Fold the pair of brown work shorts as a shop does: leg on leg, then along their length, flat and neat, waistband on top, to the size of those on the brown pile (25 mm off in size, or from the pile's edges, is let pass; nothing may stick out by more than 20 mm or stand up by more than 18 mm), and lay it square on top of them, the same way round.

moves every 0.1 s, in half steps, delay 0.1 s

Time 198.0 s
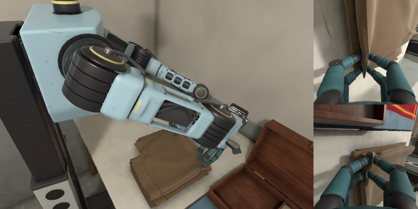C535 R551651372456585470428447455000t519503629i519520630m481510628r481492627e531571335 L524651414453585477428447455004t519509628i519489628m481488631r481507631e481576444

hold
hold
R498500501501500497500t499513491i500474488m500481490r500516491 Lt500488494i500520490m500530483r500471481
Rt499491500i500492497m500499499r500498500 L499498503501498497500t500505500i500502499m500509495r500494495
R497500499503500497500t500469503i500513501m500522503r500475504 L499498503501498496500t500525503i500479503m500481500r500523500
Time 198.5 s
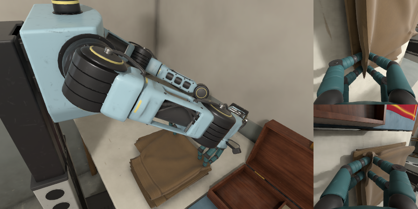C535 R552651372456585471428447455001t519503629i519520630m481510628r481492627e531571335 L524651415453585477428447455005t519509628i519488628m481488631r481507631e481576444

R497498499503500497500t500459502i500522501m500531503r500468504 L497498503502498493500t500529503i500471503m500471500r500533500
R497496499504500494500t500463500i500526502m500533502r500469503 L497498503502498493500t500527501i500470502m500468500r500535499
R498494501504500494500t500481499i500515501m500518501r500483501 L496496501502498493500t500513500i500483501m500482500r500520500
R498494501504500492500t500494499i500505500m500506500r500494500 L496496499502498493500i500494500m500493500r500507500
R498496501504500492500 L496496499502500493500
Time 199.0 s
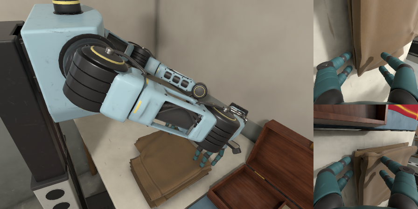C535 R552651372459587473426451453068t519458631i519542631m481542631r481459631e532571332 L525651415457587477426451453067t519542631i519459631m481459631r481542631e479577448

R496496501504500492500t500501500m500499500 L496496501503500491500t500499500m500501500r500499500
R498496501506500494500m500499500 L498494501503500491500t500499500
R498494501506500492500 L499494503503498491500
R497494499506500492500 L498494501503498491500
R497494499506500492500 L498496501503498491500
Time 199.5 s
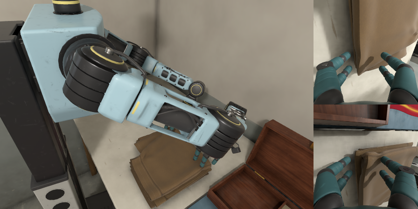C535 R552650372465591476423458451066t519459631i519541631m481542631r481459631e533570326 L525650415464591480423459451066t519541631i519459631m481459631r481541631e476578454

R498494501508500491500 L498494501504500488500e494496521
R498494501507500489500 L499494503504500488500
R498494501507500489500 L499494503504500488500
R498496501507500489500 L498496501503498491500
R498496501508500491500 L498496501505498490500
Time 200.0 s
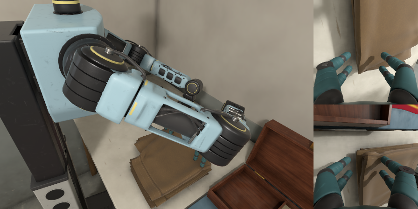C535 R552649372472594481421466449066t519459631i519541631m481542631r481459631e533569321 L525649415471594483420466450066t519541631i519459631m481459631r481541631e475578458

R499496503506500492500e502490487 L498496501505498490500
R498496501506500492500 L498496501503500491500
R498496501
hold
hold
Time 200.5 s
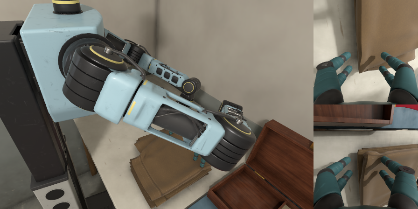C535 R553649372477596485419473448066t519459631i519541631m481542631r481459631e533567317 L525649415477596485419473449066t519541631i519459631m481459631r481541631e473578461

hold
R498498501
L496498501
L497498503
hold
R496498501
L496498501
R498498501
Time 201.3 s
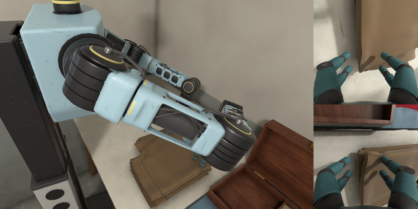C535 R553649373477596485419473448066t519459631i519541631m481542631r481459631e533567317 L525649416477596485419473449066t519541631i519459631m481459631r481541631e473578461

R498498501
hold
R496494501501500497500 L497494499501500497500
R496488501503500497500 L497490499503500497500
R494482500504500494500 L496484495504500494500
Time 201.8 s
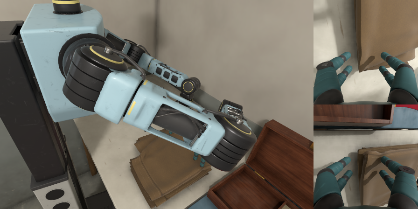C535 R553648373478596485419474448066t519459631i519541631m481542631r481459631e533567316 L525648416478596485418474448066t519541631i519459631m481459631r481541631e472578461

R493478498506500492500 L495480491506498492500
R490476495507500489500 L494478487509498489500
R485476494508500487500 L492478482508498487500
R478478491508500487500 L489482474510500486500
R473482488510498486500 L487486468510500486500
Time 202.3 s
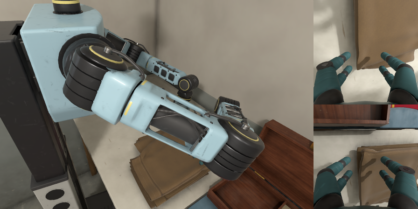C535 R551643372487599491417484447066t519459631i519541631m481542631r481459631e533564309 L524644413487599491417484446066t519541631i519459631m481459631r481541631e472578463

R468488485510498486500 L484490465508500487500
R465494484510498486500 L484494463508498487500
R465502484508498487500 L483500461506498487500
R467510484509498489500 L484508463507498489500
R475522487506500492500 L485516469505498490500
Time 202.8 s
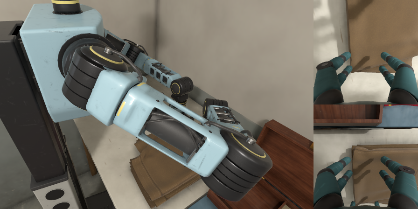C535 R545642369497600497417496445066t519459631i519541631m481542631r481459631e531563301 L522643405496600497417495445066t519541631i519459631m481459631r481541631e472578462

R482530491504500494500 L490524478506500492500
R489534497 L493530485
R493532498 L496532493501500497500
R496530499 L496532499
R496526499 L496528501
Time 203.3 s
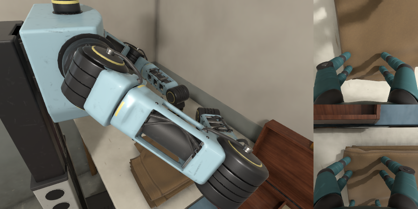C535 R542649368500600500417500444066t519459631i519541631m481542631r481459631e529565298 L521649401500600500417500444066t519541631i519459631m481459631r481541631e472581459

R496522501 L496522501
R497518499 L498518501
L498512501
Li500502500
R500508500t500501501
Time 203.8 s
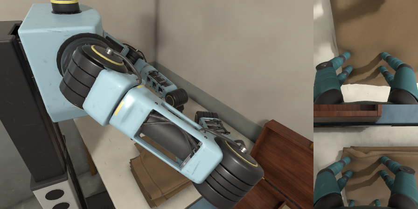C535 R542652368500600500417500444066t518458631i519540631m481541631r481459631e528567299 L521652401500600500417500444067t519541631i519458631m481459631r481541631e471582457

Lm500499500
Rt500502501i500502501 Lt500501500
R497506499m500499500 Li500503500
R497500499r500499500 L498502501r500501500
R497490499t500501500 L498496501
R497480499i500502500 L498488501e506490506
R497470499m500499500 L496482501
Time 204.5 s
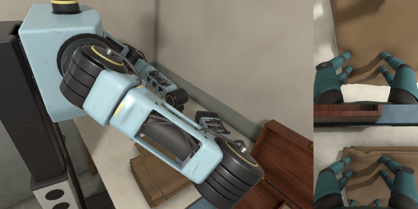C535 R542652368500600500417500444066t519459632i519541631m481541631r481459631e528567299 L521652401500600500417500444066t519541631i519458631m481459631r481541631e471582457

R492460496t500501499 L494474502
R485456492i500500499 L492468501
R472462486t500499500i500499500 L486468503499500498500i500499500
R463472479t500499500i500499500 L478470503
R453482473 L467478503499500496500
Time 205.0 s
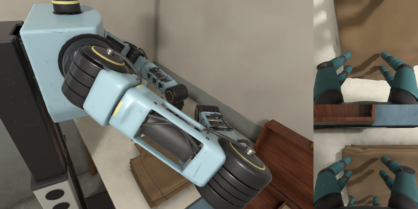C535 R539643366500600500417500444066t519459631i519542631m481541631r481459631e528563294 L519646401501600500417501444065t519541631i519460631m481459631r481541631e471580461

R447488469500500500500 L460486505498500494500
R442494467e485486467 L453492505500500494500
R440496465 L453494505500500494500
R440498465500500500500 L451498506498500494500
R440500465500500500500 L451500506498500494500
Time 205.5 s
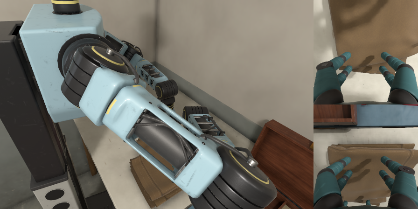C535 R529641359501600501417501444066t519459631i519541631m481541631r481459631e525561287 L512643402505600499417504444066t519541631i519459631m481459631r481541631e467581466

R440500465 L451502506498500494500
R440502465499500498500 L451502506500500494500
R440502465 L453508505498500494500
R444506466 L457512504498500494500
R448514471500500500500 L467522503499500496500
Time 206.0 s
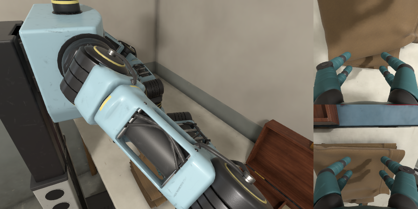C535 R516642351502600501417502445066t519459631i519541631m481541631r481459631e519559280 L502644403510599498417507444066t519541631i519459631m481459631r481541631e460582471

R456524477 L477530501
R469534483 L488534502e495506497
R482542489 L494532502e497504497
R492542496 L496530501e499504496
R496538499 L498526501
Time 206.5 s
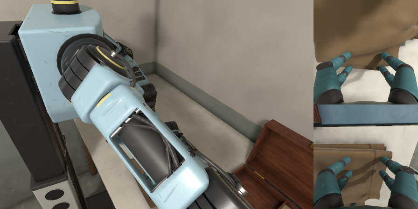C535 R508648346502600501417502445066t519459631i519541631m481541631r481459631e516561278 L497651403512599498417509444066t519541631i519459631m481459631r481541631e457584472

R498532501 L498522501
R498526501 L496520501
Lr500500501
Rm500501500r500501500 Lr500501501
R500514500m500501501 Lr500502502
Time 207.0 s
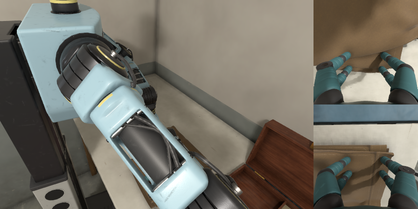C535 R508653346502600501417503444066t518459631i519540631m481540631r481458631e516563279 L497653403510599497417507444065t519540631i519459631m481459631r481539630e457585472

Ri500501500r500502501 Lt500501500
R500512500500500500500 Lr500503502
hold
Rm500501501 Lr500504502
R497506499 L499510503t500502500r500504503
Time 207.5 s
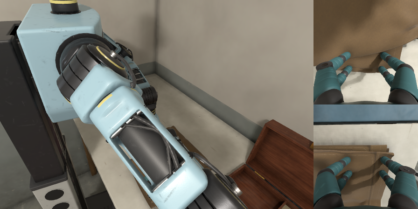C535 R508653346502600502417503444066t518459631i519541631m481541631r481458631e516563279 L497653403510599497417506444065t519540631i519459631m481459631r481539630e457585472

R498498501i500501501r500502501 L499504503
R500488500t501500501 L499496503r500505503
R500476500 L499490503
R501466502i500501500 L499480503
R503460503 L499472503t500499500
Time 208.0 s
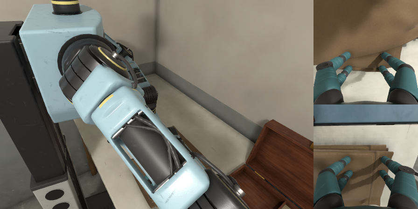C535 R508649346502600502417503445067t519459632i519542632m481542632r481460632e516561277 L497651403511599497417507444067t519542631i519459631m481459631r481543633e457585472

R512462511t499502500i500496500m500497500r500504500 L504468505t500496500i500506500m500505500r500500499
R525468517t499506499i500490499m500490499r500510499 L511468509500500500500t500491499i500514499m500513499r500490498
R535478524t499499499i500500499m500501499r500500499 L523476511501500502500t500501500i500499500m500499500r500503498
R545486527499500503500t500498500i500503500m500502500r500495500 L530482515500500506500t500503500m500496500r500500498
R547492528t500497500r500493500 L535490518500500506500r500502499
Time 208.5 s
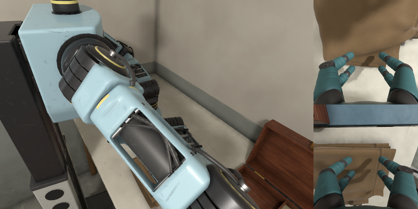C535 R513643349502600501417503444060t518461631i519537631m481538631r481464631e517559278 L500645405511599497417508444057t519538631i519465631m481464631r481541632e458583473

R548496530m500502500 L538494519500500506500
R548498530i500501500 L538498519499500504500
R548500530500500500500 L538500519500500506500e520486496
R548500530498500501500 L539502521
R548502530 L538504519499500504500
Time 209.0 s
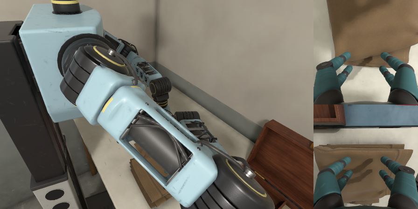C535 R524643356500600501417501444066t518459631i519541631m481541631r481459631e522560283 L509645409505600497417503444065t519541631i519459631m481459631r481542631e461581473

R546508529 L533510516499500504500
R540514525e519506532 L526516515499500504500
R527524518 L516522511
R516532511 L508528506
R506536504 L503528503
